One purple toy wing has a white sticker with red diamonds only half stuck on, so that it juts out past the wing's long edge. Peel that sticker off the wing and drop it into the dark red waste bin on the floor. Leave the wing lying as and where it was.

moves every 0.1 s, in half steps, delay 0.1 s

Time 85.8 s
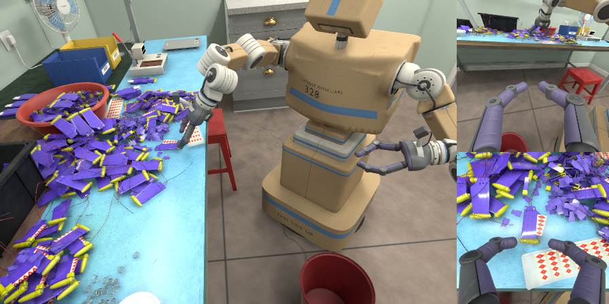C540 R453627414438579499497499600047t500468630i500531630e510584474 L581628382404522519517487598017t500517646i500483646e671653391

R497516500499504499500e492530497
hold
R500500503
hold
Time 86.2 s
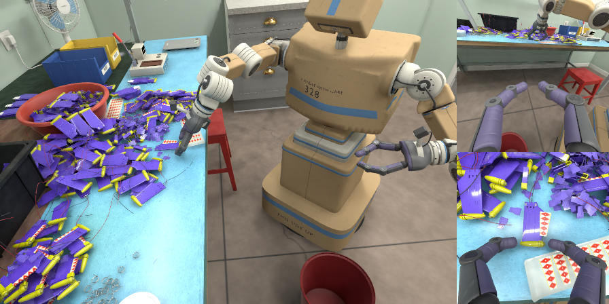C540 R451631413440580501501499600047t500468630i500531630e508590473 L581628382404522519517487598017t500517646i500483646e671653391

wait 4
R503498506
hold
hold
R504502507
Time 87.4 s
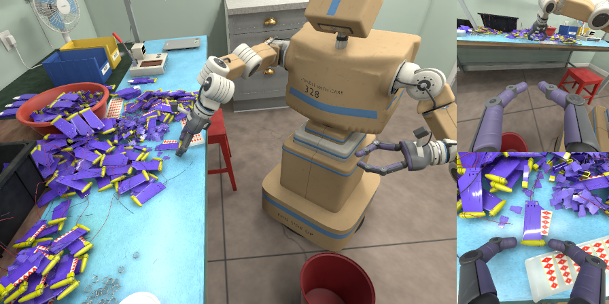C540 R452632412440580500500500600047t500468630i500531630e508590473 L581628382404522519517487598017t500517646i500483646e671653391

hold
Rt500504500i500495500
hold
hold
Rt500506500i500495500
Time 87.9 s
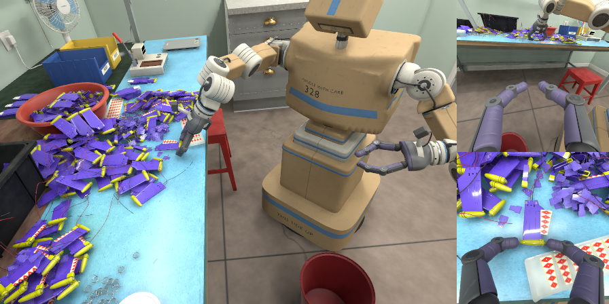C540 R452632413440580500500500600041t500471630i500528630e508590473 L581628382404522519517487598017t500517646i500483646e671653391

hold
Rt500499500i500500501
Rt500500499i500497499
Rt500502499i500495498
hold
Ri500495499
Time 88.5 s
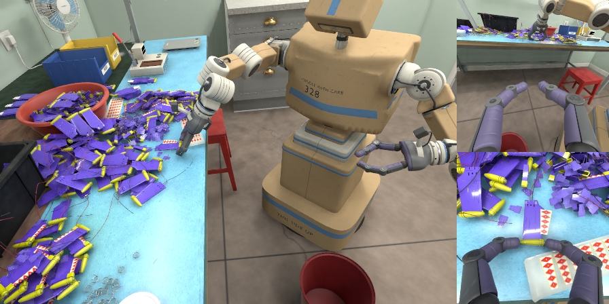C540 R452632413440580500500500600036t500473629i500526630e508590473 L581628382404522519517487598017t500517646i500483646e671653391

Rt500503500
Ri500495499
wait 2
R501494507
R503488509e496506501
R505474509e494506503
R508462512t500502499i500497499e497496503
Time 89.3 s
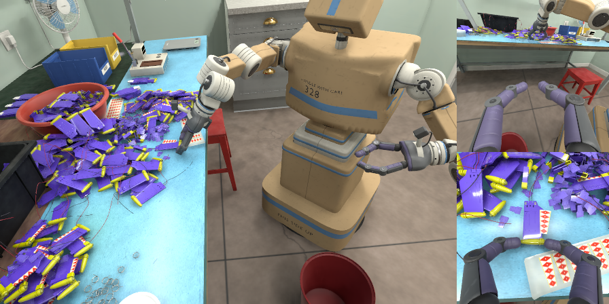C540 R452630413440580500500500600035t500473630i500525630e508590473 L581628382404522519517487598017t500517646i500483646e671653391

R509446516e504476504
R512434519
R519420523
R522414526497502500500
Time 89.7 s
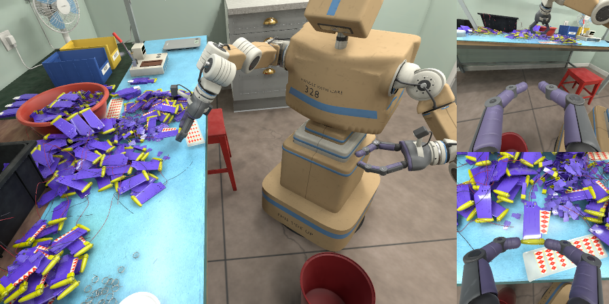C540 R455616416440580500500500600035t500473630i500525630e509583475 L581628382404522519517487598017t500517646i500483646e671653391

R520420522487510498500e507464513 L493496501
R518428516476518495500e501472513 L482492498e499490490
R512444510471520492500 L465488495500500503500e503482486
R511456506469520490500 L452484490500500506500e494482481
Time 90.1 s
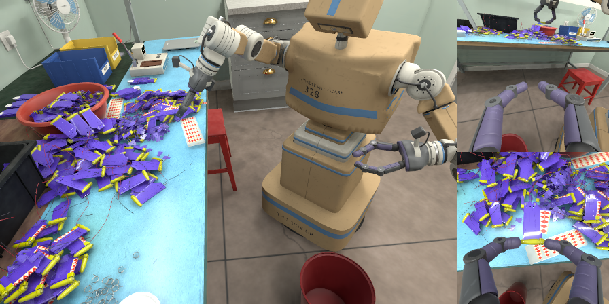C540 R458602418442581495509512599035t500473630i500525630e510576477 L578627382404522520517487598017t500517646i500483646e671652390

R510462502469520490500 L440482485501498507500e463492477
R508466500469520490500 L431480485501498507500e439498478
R507468499471520489500 L427478486500500508500
R507468499469520488500 L426478485500500508500
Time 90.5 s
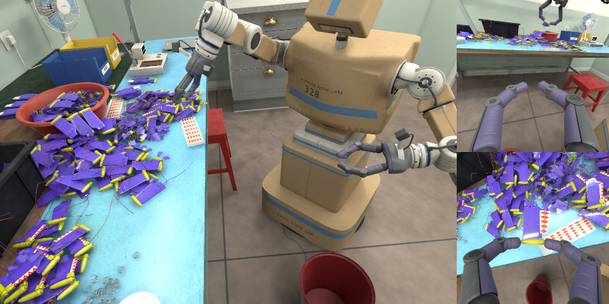C540 R460594417446583485525533591035t500473630i500525630e509572480 L564624378404517520518487598017t500517646i500483646e664649386

R507472499469518488500 L427476486500498508500
R506472497469518485500 L425474493500498508500
R506474497471518483500 L425472499500498508500
R506474497470518482500 L425470502501498507500
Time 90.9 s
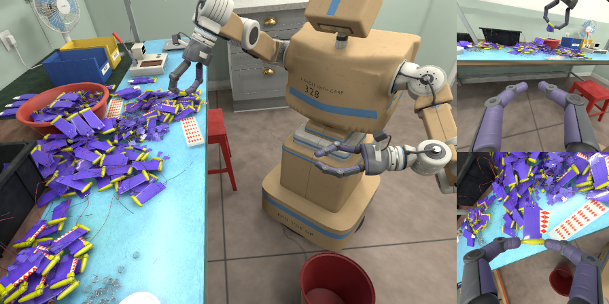C540 R461588415452583473541548577035t500473630i500525630e508570483 L548620376403512520519488597017t500517646i500483646e651648382

R506476497471518483500 L428468507501498507500
R504478496471518483500 L429468514500498508500
R506480495471518481500 L429466520500498508500
R506482495472516479500 L433464525500498508500
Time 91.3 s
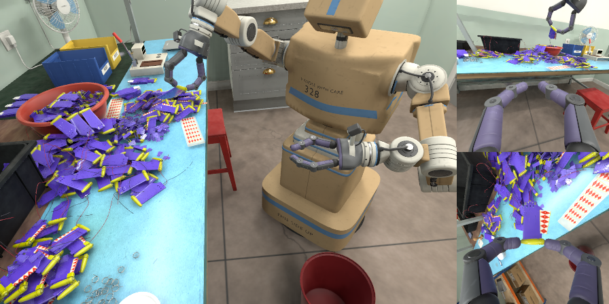C540 R462583412458582461557557559035t500473630i500525630e506568485 L533614377402506520519488598017t500517646i500483646e637645382

R504484496472518479500 L434462529500500508500
R504486493474518478500 L435462533501500507500
R504486493477518478500 L438462536501498504500
R506486495477518478500 L441462539500498503500
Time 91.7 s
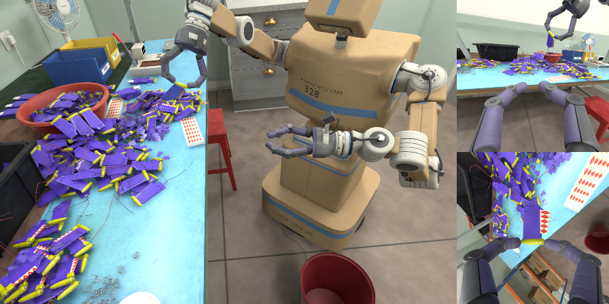C540 R463580410465580451573556539035t500473630i500525630e504569486 L518606383402501520520489597017t500517646i500483646e624643383

R506488495475518476500 L442460540
R504490493477518475500 L442462540
R506490492478520474500e492522491 L442462540
R507492493480520475500e495524488 L442462540
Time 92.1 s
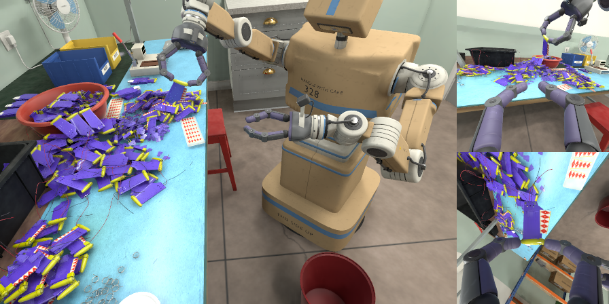C540 R464577407471576442587547519035t500473630i500525630e502570486 L505599391402501520519489597017t500517646i500483646e612637386

R507494493481520477500e495520491 L443464539
R507496493481522474500e495516494 L442466538
R507496493483522472500e496516493 L442470535
R509496495485522473500 L445476529
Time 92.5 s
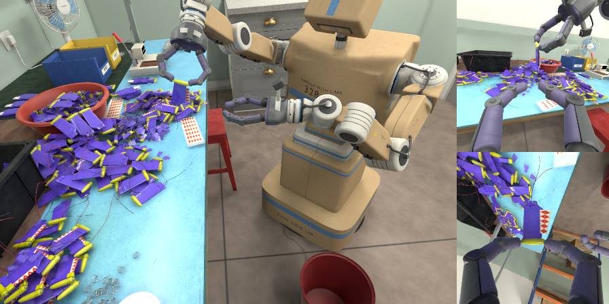C540 R465577405476573436595530498035t500473630i500525630e501574485 L492592399402501520519489597017t500517646i500483646e601630390

R509498495488520478500 L455484520
R509498497491516484500 L463494513
R507498499495510488500 L476496506
R506498500497506491500 L486498505
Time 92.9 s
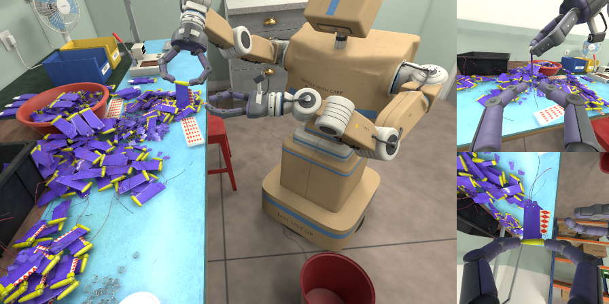C540 R465576403478571433598514483035t500473630i500525630e502577483 L482590403402501519519489598017t500517646i500483646e594623395

L496496501
hold
hold
hold
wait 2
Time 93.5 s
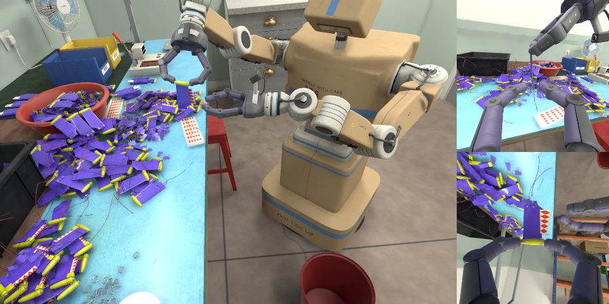C540 R466576403479571433598512482035t500473630i500525630e502577483 L481590402402501519519489598017t500517646i500483646e593622396

R506498503 L504496502
R507498502 L506494503
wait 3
L491498503500500503500
L481498504
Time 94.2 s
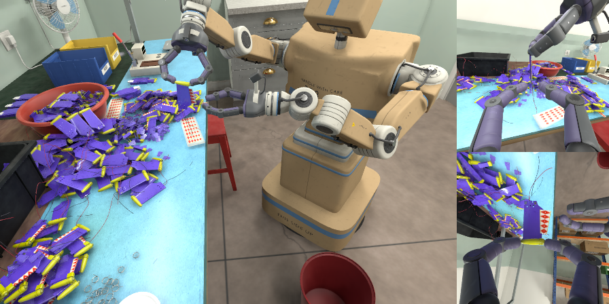C540 R466576403479571433598512482035t500473630i500525630e502577482 L481589403402501519519489598017t500517646i500483646e593622396

L472496505498500504500
L469496505
L476496503500500503500
L487496504
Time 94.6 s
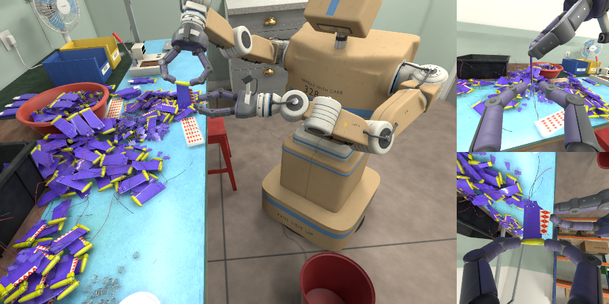C540 R466576403479571433598512482035t500473630i500525630e502577482 L475589403402499519520490598017t500517646i500483646e590619398

L494498503
hold
hold
Lt500495500i500504500
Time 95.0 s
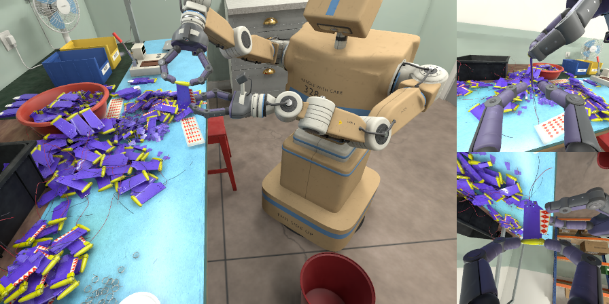C540 R466576403479571433598512482035t500473630i500525630e502577482 L473589404402498520520490598017t500517646i500483646e589618400

hold
Lt500495500i500505500
Lt500495500i500505500
Lt500495500i500505500
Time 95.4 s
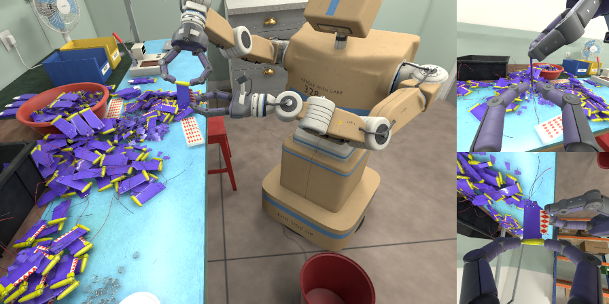C540 R466576403479571433598512482035t500473630i500525630e502577482 L473589404402498519520490598008t500512646i500487646e589618400

Lt500495500i500505500
Lt500495500i500505500
Li500505500
Lt500495497i500508496
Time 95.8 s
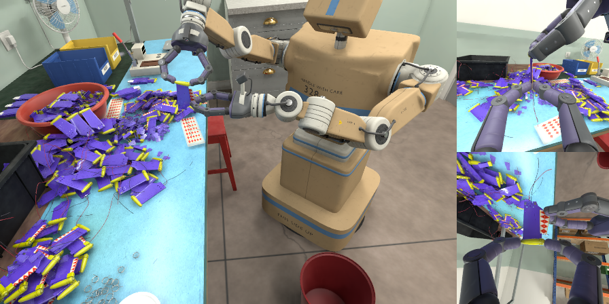C540 R466576403479571433598512482035t500473630i500525630e502577482 L473589404402498519520490598000t500507646i500492647e589618400

Lt500490494i500516491
L504496502499498501500t500485491i500523486
L504496504500488500500i500521488
L504496507500478497500
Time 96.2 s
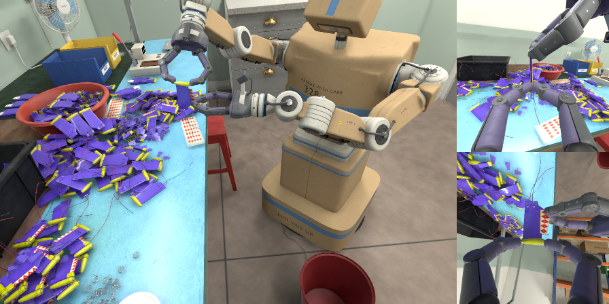C540 R466576403479571433598512482035t500473630i500525630e502577482 L473589403402498518518490598000t500505645i500494646e589618400

L502496511500470497500
L502496511500464497500t500486493
L502496514500462497500
L501496513500462497500e488502522
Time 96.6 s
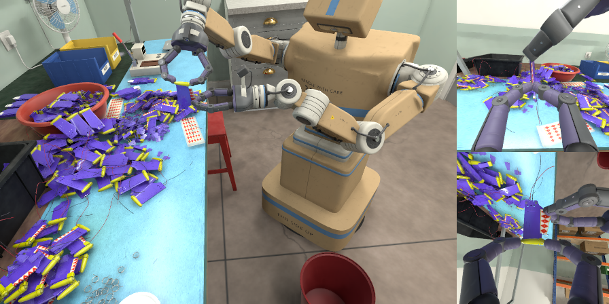C540 R466576403479571433598512482035t500473630i500525630e502577483 L473589405400500495495490599000t500505645i500494646e588624403

L501496513500462497500
L502496511500464497500
L511496512500476497500
L522496512
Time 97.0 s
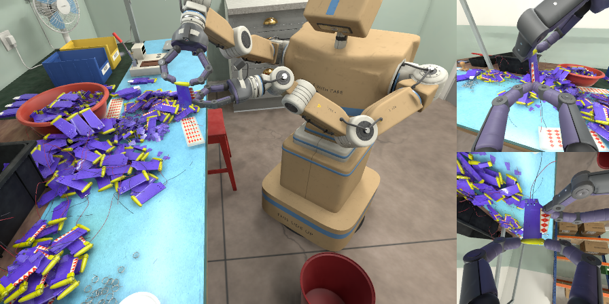C540 R466576403479571433598512482035t500473630i500525630e502577482 L473589407405503470470490595000t500505645i500494646e585623408

L542496516
L553496522
L538496517
hold
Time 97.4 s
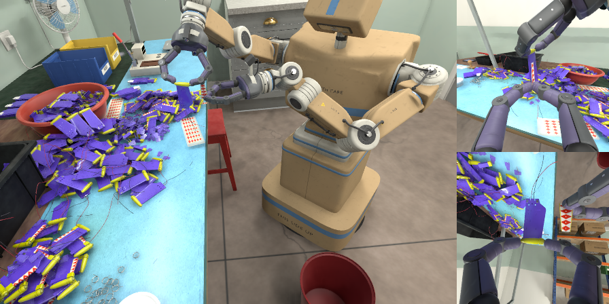C540 R466576403479571433598512482035t500473630i500525630e502577482 L481589410405503468468490594000t500505645i500494646e587626407

hold
L503496500
hold
L509504497
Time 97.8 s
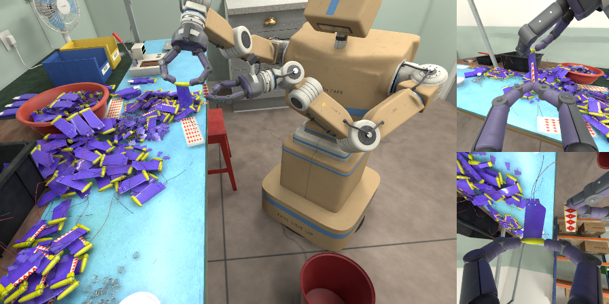C540 R466576403479571433598512482035t500473630i500525630e502577482 L482588410405503468468490594000t500505645i500494646e587627406

L513516493501498499500
R506500503500498503500 L522532488502498496500e516522485
R504498504503496506500 L530546483503498494500e525532480
R503498506504492510500 L539560477505496490500e533544480
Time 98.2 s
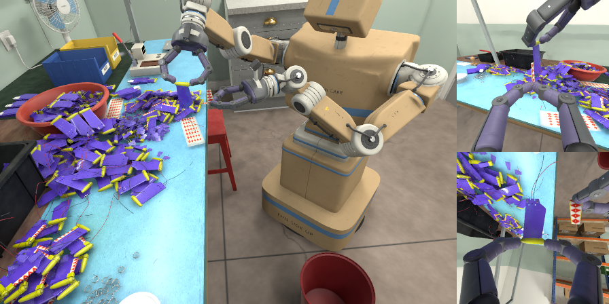C540 R466576403478571433598514483035t500473630i500525630e502577482 L486596408406506467467490594000t500505645i500494646e591631403

R501496507505488514500 L543566473505496490500
R500500508511482520500 L545572472505496490500
R500500511515480525500 L545572475505494490500
R500500514516478526500 L546574473506494489500
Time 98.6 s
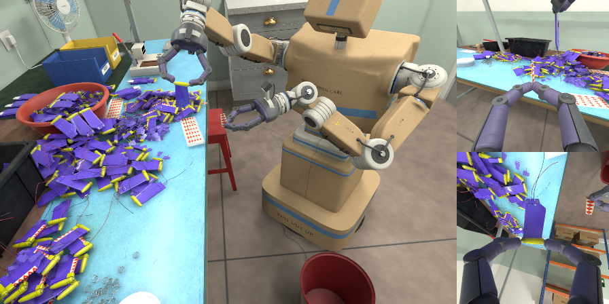C540 R465576404477572435596526494035t500473630i500525630e501575484 L494609403407513465464489593000t500505645i500494646e597639400

R500502514516480526500 L546574473506496489500e549542488
R501502513516480526500 L545574475505496490500e550538486
R502504514518480525500 L545574475503494489500e551536490
R501506516519480523500 L545574475505494487500e553536495
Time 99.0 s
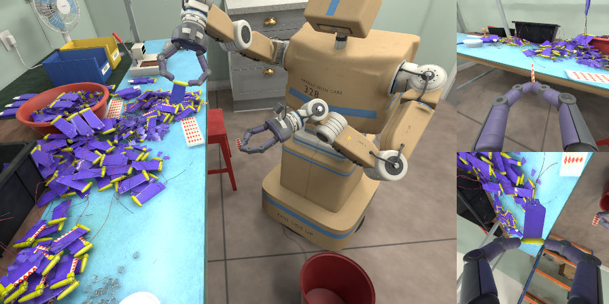C540 R464578407472575441588545515035t500473630i500525630e502572486 L505628396410522462459489590000t500505645i500494646e611650396

R501504516520482525500 L546572476505496490500
R502508514522482523500 L546572476505496490500
R502508511523482522500 L545572478505496490500
R501510513523482522500 L546574476506494489500e552524498
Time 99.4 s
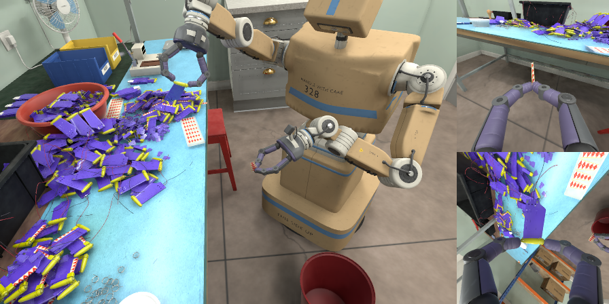C540 R463579409467578448577554532035t500473630i500525630e503570486 L513642391413529460456489589000t500505645i500494646e620655395

R501510516523484522500 L546572476505494490500
R501512516525484521500 L545574478503496489500
R500514514525482521500 L546574479503496489500
R500516514526482519500 L549574479506494489500e554514502
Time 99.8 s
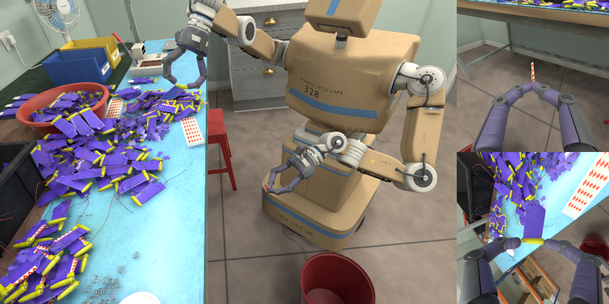C540 R463582411460581457563558551035t500473630i500525630e505568485 L523659386417537459452490587000t500505645i500494646e632659394

R501518513526482519500 L549574479506494489500
R501518513526484516500 L546570479503496489500
R500520514528484518500 L546572479503496489500
R500520514528484515500 L547572480505496490500e544504503
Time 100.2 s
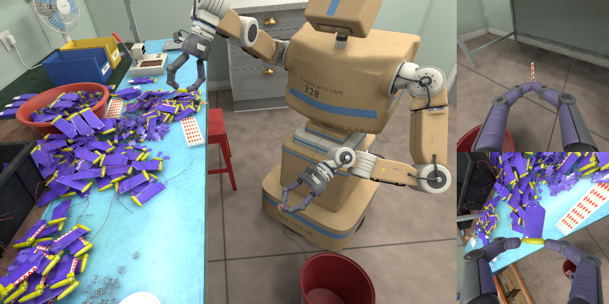C540 R462586414454583468548553570035t500473630i500525630e507569484 L533675381422545457448491585000t500505645i500494646e643662395

R498522513528482515500 L547572480505496490500e544500500
R498524513529482514500 L549572479503496489500e539500504
R498524513529482514500 L547572480503496489500e535500505
R498526510528482512500 L550572481505494490500e532500505
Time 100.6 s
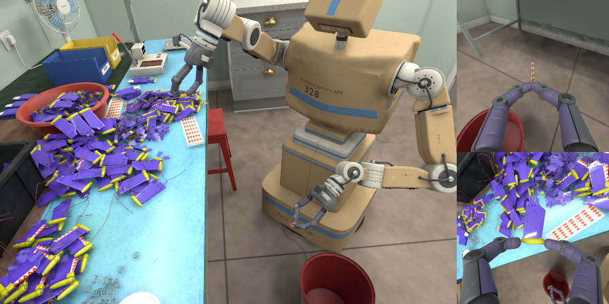C540 R461591416449583480532541586035t500473630i500525630e509570482 L543691376427552457445492583000t500505645i500494646e653662396

R495528510529482511500 L550572481505494490500e530500505
R495530510529482511500 L550572481503496489500
R495532510529482511500 L550572481503496489500
R494536508531480510500 L550572481503496489500
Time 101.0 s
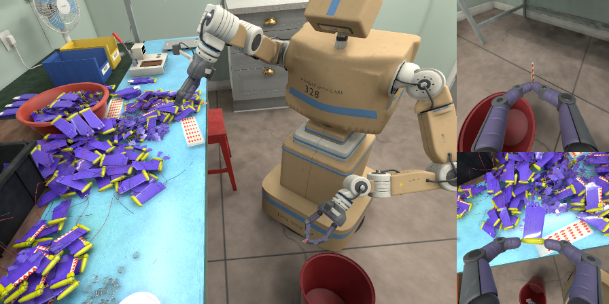C540 R460597417444582490516523596035t500473630i500525630e510573479 L554708371432559456442494581000t500505645i500494646e660662397

R493540507529482508500 L549568482505496490500
R489554502525484507500 L550568483505496490500e513498502
R485570495521486505500 L552570482503496489500
R482578489 L550570481505496487500
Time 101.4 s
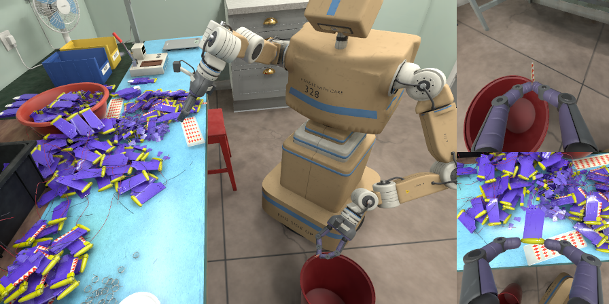C540 R457608417440580499503503600035t500473630i500525630e510578476 L565723367438565456439496579000t500505645i500494646e665662399

R485576487503496500500 L552570482505496487500
R488566490 L549564485503496489500
R490556493 L544558486503496492500
R493546496 L536548489502496493500
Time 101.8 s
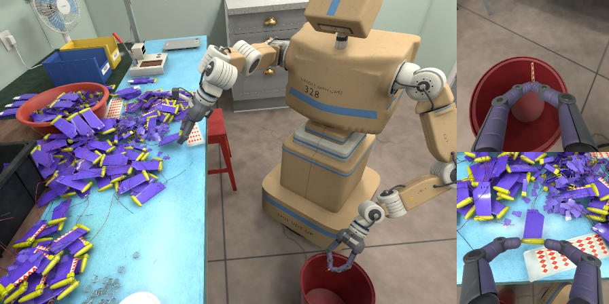C540 R454624414440580501500499600035t500473630i500525630e508588474 L576739363445571456437498577000t500505645i500494646e666663400

R496536498 L527536491502498493500e492502500
R497522503 L520522495e493500496
R498512504 L513512496500498497500
hold
